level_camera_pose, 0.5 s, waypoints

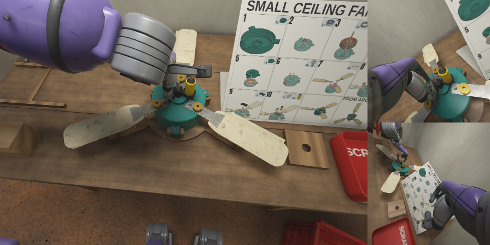R 440 145 163, 1 100 0, -60 0 80, 16, tips 17 25 106, 17 69 108, 6 44 74, -10 40 66. L -37 350 292, 0 100 0, 1 0 -100, 17, tips 15 -24 124, 16 -68 126, 7 -44 70, -10 -41 62. Base. Head 6 61. Camera 468, 0 88 48, 100 0 0
R610536291501600500440500580016t500500500i500500500m500500500r500500500 L491588323500600500501500400017t500500500i500500500m500500500r500500500 B500500500 E500500

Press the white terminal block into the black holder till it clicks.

L491587323500600500501500400002t501489498i501513497m500500496r500500497 E505497
